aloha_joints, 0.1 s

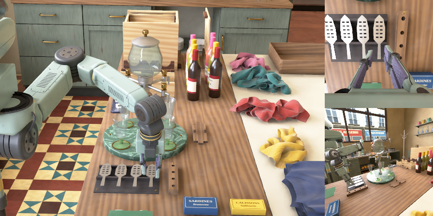R joints -79 105 89 128 88 94 -138, 593 157 69, 0 27 -96, 100 -1 0, 28. Torso joints 619. Base. Camera 631 -1104 858, 0 91 -42, 100 1 2
[-1.372, 1.829, 1.553, 2.228, 1.538, 1.634, -2.412, 0.24, 0.619, 0.000, 0.000, 0.000]

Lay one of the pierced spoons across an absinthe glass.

[-1.369, 1.827, 1.563, 2.231, 1.549, 1.630, -2.420, 0.24, 0.619, 0.000, 0.000, 0.000]
